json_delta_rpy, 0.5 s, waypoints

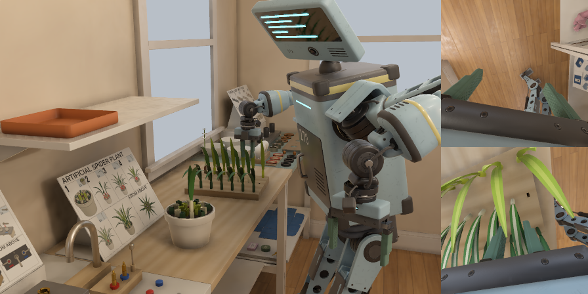R 209 -533 166, 2 3 -100, -88 47 0, 31. L 137 524 227, -1 2 -100, 63 -78 -2, 110. Base. Camera 517 1375 686, -9 -97 -24, -99 10 -2

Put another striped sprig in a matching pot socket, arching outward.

{"right": {"position": {"x": 0.3, "y": 0.1, "z": -0.4}, "rotation": {"roll": -0.3, "pitch": -0.1, "yaw": 0.0}, "grip": 0.17}, "left": {"position": {"x": 0.0, "y": 0.0, "z": 0.1}}}
